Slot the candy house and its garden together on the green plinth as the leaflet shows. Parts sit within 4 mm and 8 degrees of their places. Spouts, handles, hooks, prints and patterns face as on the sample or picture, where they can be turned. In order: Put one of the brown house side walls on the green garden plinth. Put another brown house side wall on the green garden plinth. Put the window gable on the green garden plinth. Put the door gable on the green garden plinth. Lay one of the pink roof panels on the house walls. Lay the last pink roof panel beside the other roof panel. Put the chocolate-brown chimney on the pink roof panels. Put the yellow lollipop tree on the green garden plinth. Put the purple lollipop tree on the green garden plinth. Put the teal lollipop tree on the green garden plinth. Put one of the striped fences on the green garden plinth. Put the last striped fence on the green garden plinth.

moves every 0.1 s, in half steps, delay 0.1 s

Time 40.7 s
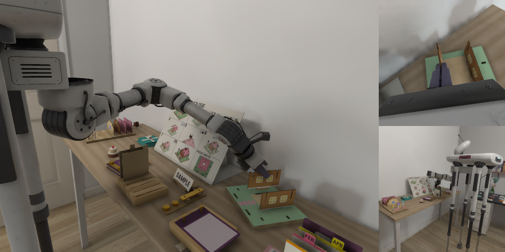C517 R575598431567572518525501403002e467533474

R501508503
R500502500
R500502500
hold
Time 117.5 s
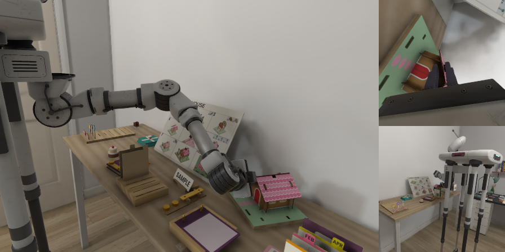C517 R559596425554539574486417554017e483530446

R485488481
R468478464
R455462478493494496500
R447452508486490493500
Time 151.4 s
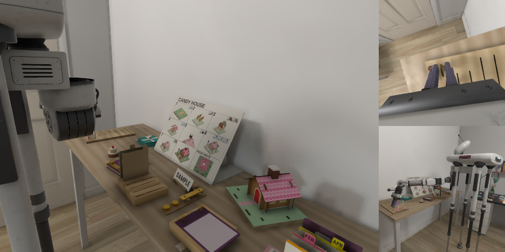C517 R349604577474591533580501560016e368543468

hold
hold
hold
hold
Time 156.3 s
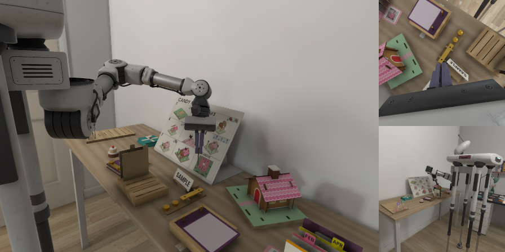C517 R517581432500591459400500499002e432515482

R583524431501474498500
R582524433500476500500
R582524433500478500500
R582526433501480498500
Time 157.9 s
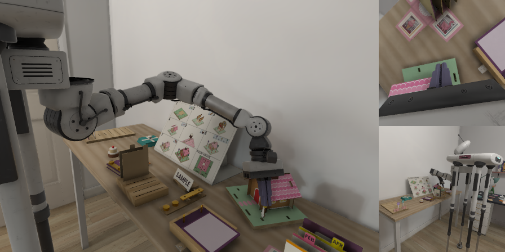C517 R563601394511592461403501475002e483523461

hold
hold
hold
R498506499
R498510499
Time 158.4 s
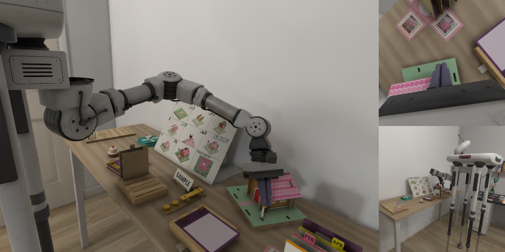C517 R563601394511592461403501475002e483524461

R500512500
R500512500
R500508500
hold
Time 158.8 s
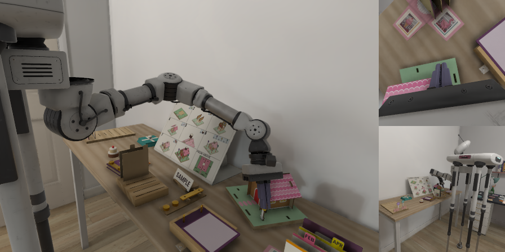C517 R563604394511591461403501475002e483525461

hold
R500506500
R500512500
R500514500
R500510500
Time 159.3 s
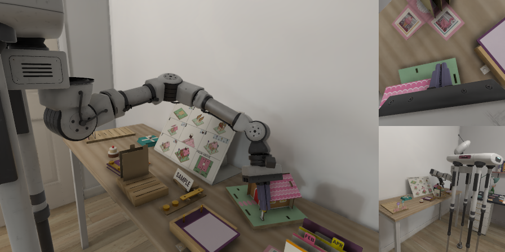C517 R563605394511591461403501475002e483526461

R500510500
hold
hold
R500506500500500500515
R500504500
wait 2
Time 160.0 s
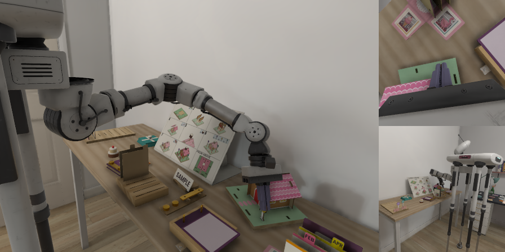C517 R563605394511591461403501475014e483526461

hold
R500498500
hold
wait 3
R498474504
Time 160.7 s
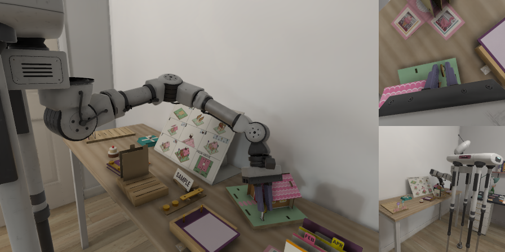C517 R563605394511591461403501475017e483526461

R496450509500502500500
R486452515499514502500
R471470524497526505500
R453482537497534505500
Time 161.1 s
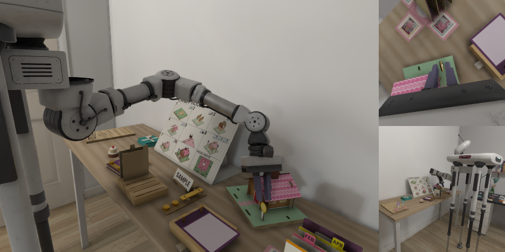C517 R559596397506591460401499485017e480523463

R438484550497538505500
R424484561497538505500
R416484566497536505500
R413486569498536508500
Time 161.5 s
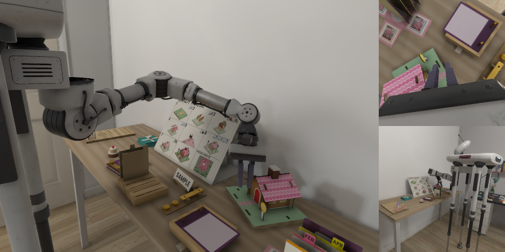C517 R544593409491590458401496512017e470523471

R413488569498534508500e441502534
R413488569497532505500e437506534
R413490569497532505500
R414490571497532505500
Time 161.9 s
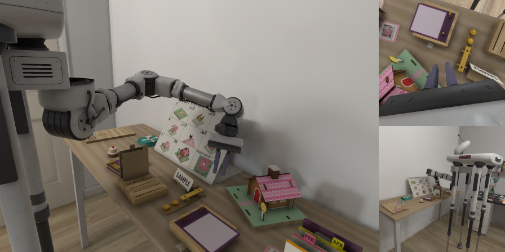C517 R525590423477589461407492536017e456524479

R414490571499530506500
R414490571499530506500
R414492571497530505500
R414492571497530505500
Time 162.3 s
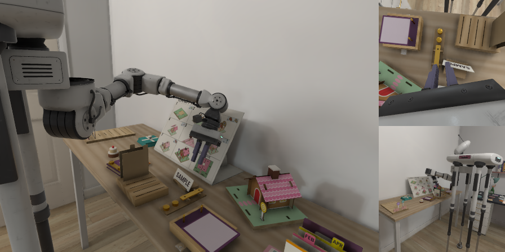C517 R506588439466587466418490556017e441522483

R414492571499530506500
R415492570499530506500
R416492572499528506500
R416492572500528504500
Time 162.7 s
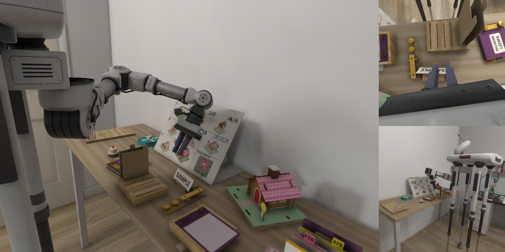C517 R487586454455585473433488573017e426520484

R416494572498528504500e436464491
R415494570497528505500e440460486
R414494571499528506500
R416494572500528504500
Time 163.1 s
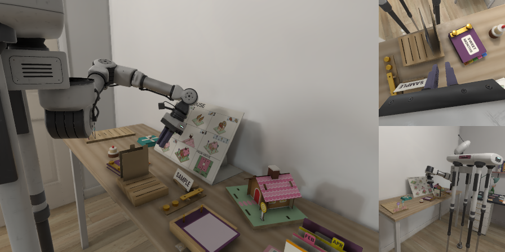C517 R468585469448583482450487585017e412514482

R416494572497528505500
R417494570497528505500
R418496571500528504500
R417496573500528504500
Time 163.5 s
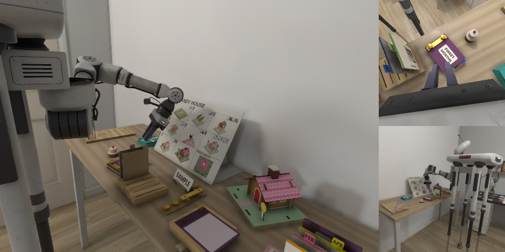C517 R449584484442581492469487594017e398512478

R416496572497528505500
R417496573497528505500
R417498573500530504500
R418498571500530504500
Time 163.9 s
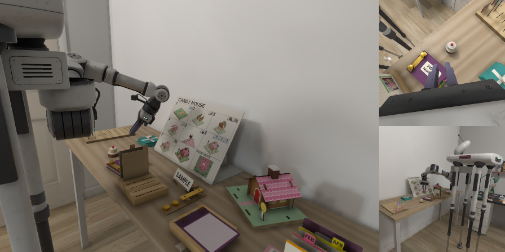C517 R431583500439579503490488599017e385510472

R418498571499528506500
R417500573497528505500
R419500574498530504500e448508470
R419500574500530504500e448512470
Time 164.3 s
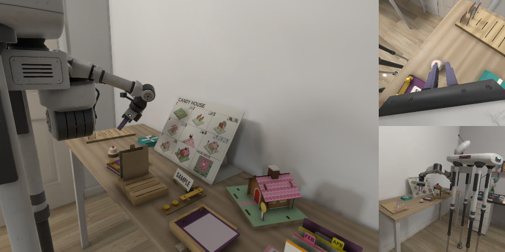C517 R413583515438577515511490599017e374509466

R418500571499530506500e457504470
R420502572499530506500
R420504572498530504500e460512472
R419506574498530504500e460520474
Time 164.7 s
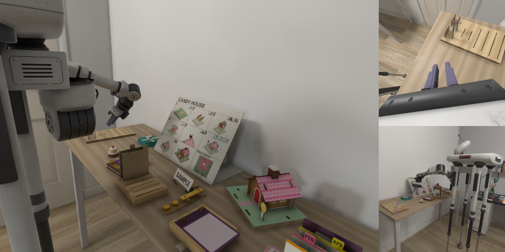C517 R395583530440575527533492594017e365510460

R421508575500532504500e466516474
R422508573499532506500e471512477
R425510572497534505500
R425516572497536505500
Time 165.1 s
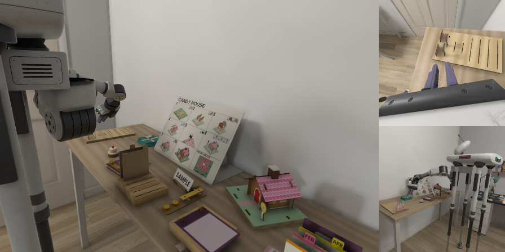C517 R377585546445573540555496584017e359514455

R427522571499536506500
R441524562500534504500
R453528550498532504500
R471530537499526502500
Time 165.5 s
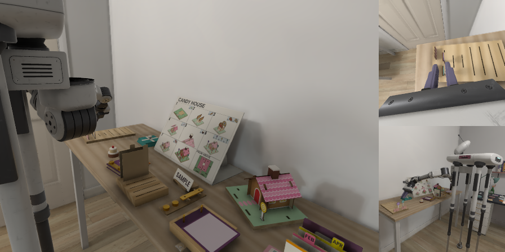C517 R363590559453572551574500567017e355518452

R483530525501520503500
R492526516
R494518513
R496510507
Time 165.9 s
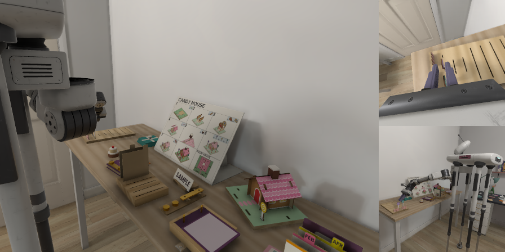C517 R360595563457571555580501560017e354522453

hold
hold
R502500501
R499502502
R494512508
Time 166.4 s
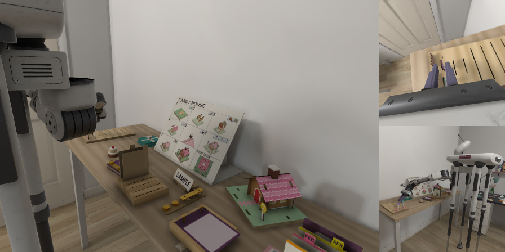C517 R360595564457571555580501561017e354523453

R488524516
R487526518
R488522516
R491514509498500499500
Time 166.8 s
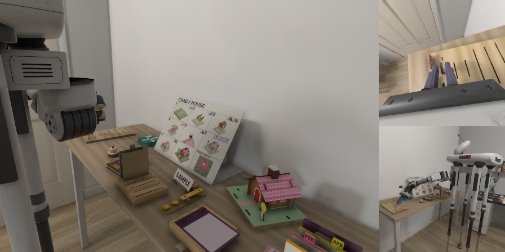C517 R357600567457571555580501561017e355527455

hold
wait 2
R500500500500500500483
hold
hold
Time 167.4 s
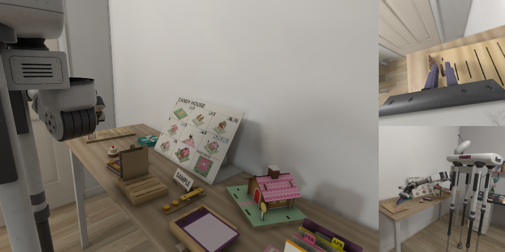C517 R356601567457572555580501561017e356527456

hold
hold
hold
hold
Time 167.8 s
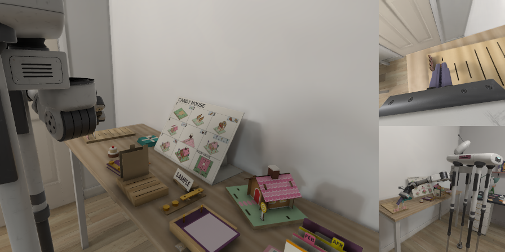C517 R356601567457572555580501561002e356527456

hold
R500478500
R505458503
R533456519500502500500
R568470533500506500500
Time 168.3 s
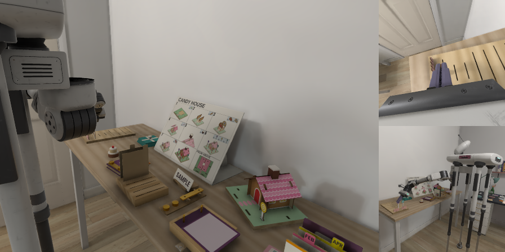C517 R359594569458572555580501560002e357524456

R593474523500506500500e533494532
R601472498500506500500
R602468479502506501500
R601468467500506500500
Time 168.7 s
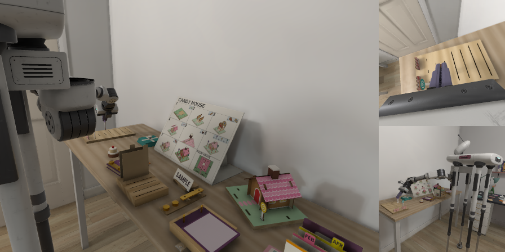C517 R380588570460571557583501556002e363520461

R600472460500506500500
R596474454
R594474450500504500500
R593476447498506499500e510496507
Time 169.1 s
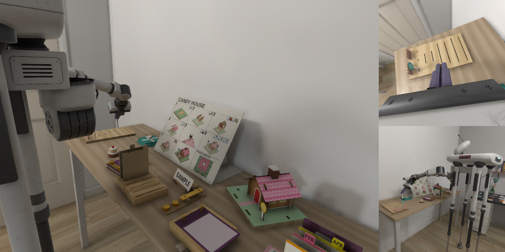C517 R401582561462571559585501553002e367513462

R592476445e505510509
R589478441500504500500e514500512
R590478439500504500500e525484512
R588478438500504500500e524500519
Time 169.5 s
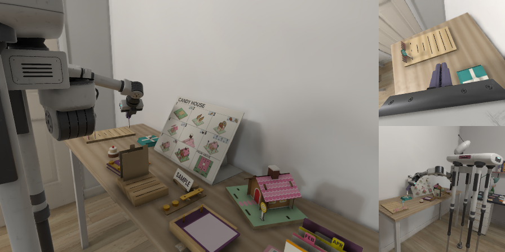C517 R421577548464571560587501550002e370513465

R586480438500504500500e523514522
R586482438500506500500e531508524
R587482436e541494525
R586480433498504499500
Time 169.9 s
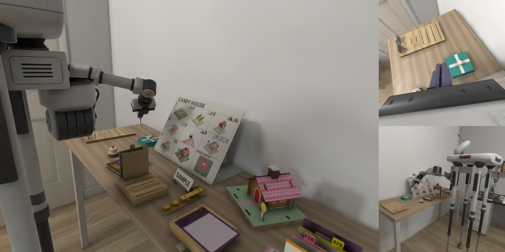C517 R441573535467571562588501547002e377514470

R584484432498504499500
R584484432500504500500
R584486432500504500500
R585486430500504500500e572496526
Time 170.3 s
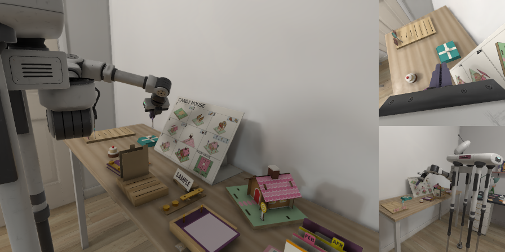C517 R459570520469572562590500544002e390510475

R583488430500506500500e575484519
R583488430e584478515
R583488430498504499500
R583492430497504501500
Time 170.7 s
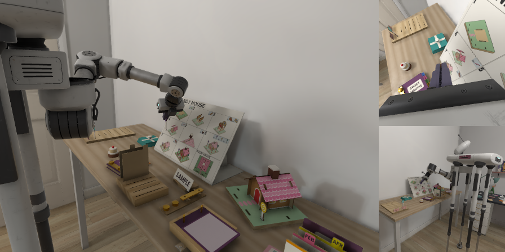C517 R478567505471572563591500541002e408507479

R582494429500504500500
R583494427500506500500
R581494426500506500500
R581496426500504500500e598508495
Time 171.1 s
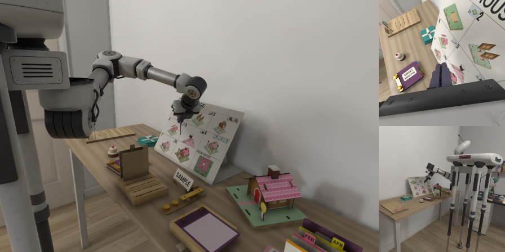C517 R496565490473572564593501538002e428507480

R581502426500504500500e599508488
R583504427500506500500e599484471
R581504426500506500500e598482463
R580506423498506499500
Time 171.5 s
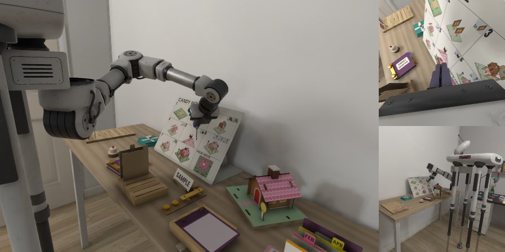C517 R514566474475571566594501535002e450505474

R579514425
R578518427500504500500
R579524425500506500500e589512450
R576530426500506500500e585510444
